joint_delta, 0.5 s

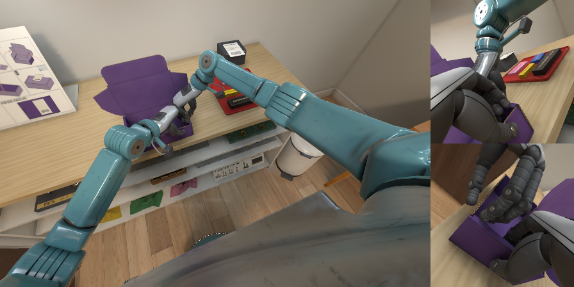R joints 68 15 -51 48 86 -71 -71, 606 -91 31, 2 7 -100, 7 100 7, 5, tips 15 38 123, 21 56 125, 4 58 125. L joints 39 11 -45 97 29 -47 16, 534 -67 69, 16 -43 -89, -76 52 -39, 25, tips 15 -27 124, 22 -67 125, 4 -67 126. Torso joints 249. Base. Camera 154 -26 529, 49 -21 -84, -39 -92 0

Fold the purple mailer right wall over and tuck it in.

R501501500506500497506507t500495500i500505500m500505500 L503496498493494484504499t500500500i499499501m500500500
